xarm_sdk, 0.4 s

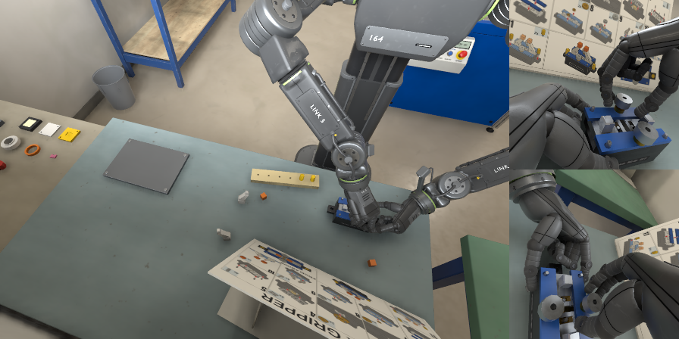R 532 -4 61, -2 -2 -100, 65 76 -3, 28, tips 13 19 105, 20 59 106, 5 59 105, -8 35 54, -19 34 49. L 511 34 29, 0 -85 -53, -100 0 0, 35, tips 13 -8 104, 13 -72 105, 5 -37 52, -8 -36 47, -18 -36 43. Base. Camera 855 -163 677, -52 -17 -84, -30 95 -1
right.set_servo_cartesian([532.3, -3.7, 60.9, -178.4, 0.2, 139.6])
right.set_gripper_position(292)
right.move_thumb(12.5, 18.9, 104.8)
right.move_index(20.4, 59.0, 105.6)
right.move_middle(5.1, 59.3, 105.0)
right.move_ring(-8.1, 34.6, 53.8)
right.move_little(-18.5, 33.7, 48.6)
left.set_servo_cartesian([511.2, 34.0, 29.5, 179.8, -58.0, -90.1])
left.set_gripper_position(367)
left.move_thumb(12.6, -7.6, 104.5)
left.move_index(13.2, -72.5, 105.5)
left.move_middle(5.3, -37.4, 52.3)
left.move_ring(-8.3, -36.2, 46.9)
left.move_little(-18.4, -35.5, 43.0)
base.move(0.0, 0.0, 0.0)

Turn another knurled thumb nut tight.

right.set_servo_cartesian([535.8, -2.1, 63.5, -179.5, 0.3, 164.8])
right.move_index(20.4, 58.9, 105.6)
right.move_middle(5.1, 59.4, 104.9)
right.move_ring(-8.2, 34.1, 54.9)
right.move_little(-18.0, 33.3, 49.6)
left.set_servo_cartesian([510.8, 34.2, 29.6, 179.8, -58.1, -90.1])
left.set_gripper_position(205)
left.move_thumb(13.6, -24.1, 102.5)
left.move_index(14.2, -54.5, 103.5)
left.move_middle(5.3, -37.4, 52.2)
left.move_ring(-8.3, -36.2, 46.8)
left.move_little(-17.7, -34.7, 43.1)
base.move(0.1, 0.0, 0.0)
